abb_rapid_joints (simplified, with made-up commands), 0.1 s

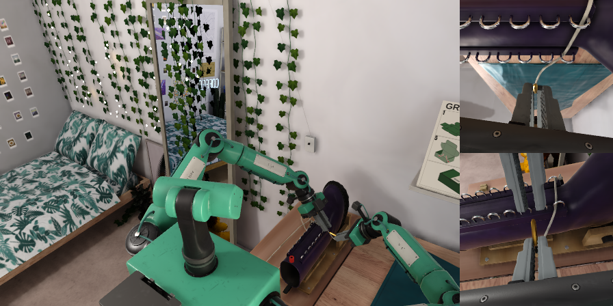R joints 78 42 -87 88 -60 53 -58, 647 -95 919, 0 74 -67, 100 -1 0, 6. L joints 112 14 -134 83 -14 35 98, 649 -39 943, -2 -62 -78, 98 -16 10, 13. Torso joints 605. Base. Camera -308 -469 1903, 63 58 -51, 63 -77 -10
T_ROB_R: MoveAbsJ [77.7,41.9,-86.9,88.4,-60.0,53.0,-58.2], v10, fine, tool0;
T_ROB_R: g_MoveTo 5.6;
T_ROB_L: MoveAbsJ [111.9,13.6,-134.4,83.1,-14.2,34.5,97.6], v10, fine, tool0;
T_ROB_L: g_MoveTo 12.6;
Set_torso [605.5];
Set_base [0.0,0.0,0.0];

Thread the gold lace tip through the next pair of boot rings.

T_ROB_R: MoveAbsJ [77.2,40.8,-87.0,87.1,-60.2,52.7,-58.8], v60, fine, tool0;
T_ROB_R: g_MoveTo 0.0;
T_ROB_L: MoveAbsJ [110.9,16.7,-132.0,82.9,-25.6,38.1,98.2], v200, fine, tool0;
Set_base [0.1,0.1,0.0];
